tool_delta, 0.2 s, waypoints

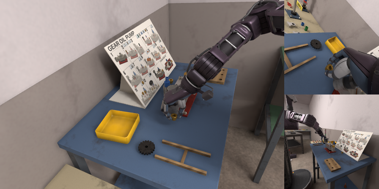R 64 440 490, 0 100 0, -99 0 11, 15, tips 13 23 104, 20 51 105, 5 52 105, -8 34 49, -18 34 44. Base. Camera 518, -6 57 82, 100 10 0

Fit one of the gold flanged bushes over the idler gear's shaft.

R500500450500500500485t500511497i499495498m500494498r500501498l500500500 B500500500
